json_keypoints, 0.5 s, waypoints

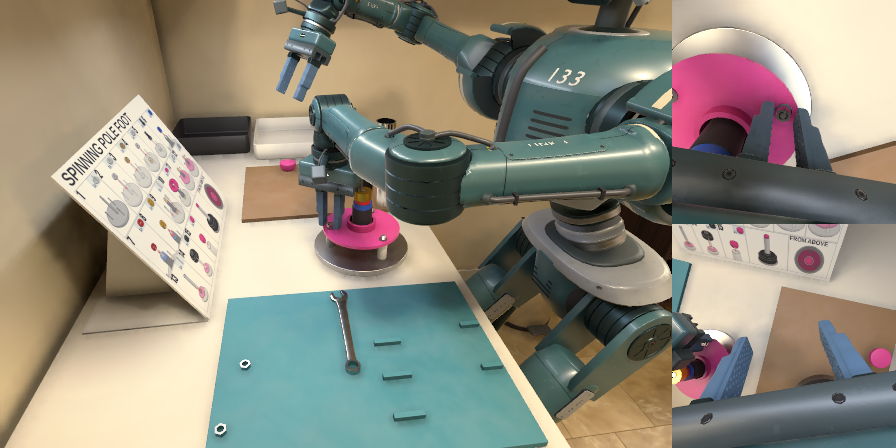R 474 -303 273, 46 21 -86, 43 -90 1, 66. L 420 -99 72, 1 0 -100, 82 -57 1, 21. Base. Camera 517 580 477, -14 -85 -52, -99 16 0
{"right": {"points": [419.0, -327.6, 376.7, 455.6, -263.6, 272.7, 492.3, -341.5, 273.4]}, "left": {"points": [418.9, -98.8, 191.8, 437.0, -110.1, 72.0, 403.3, -86.9, 71.7]}, "base": [0.0, 0.0, 0.000]}

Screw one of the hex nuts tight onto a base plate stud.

{"right": {"points": [419.1, -327.2, 377.2, 456.2, -263.4, 273.3, 492.3, -341.5, 273.9]}, "left": {"points": [418.2, -98.7, 191.3, 422.5, -107.4, 71.3, 416.2, -88.4, 71.4]}, "base": [0.5, -0.2, 0.000]}
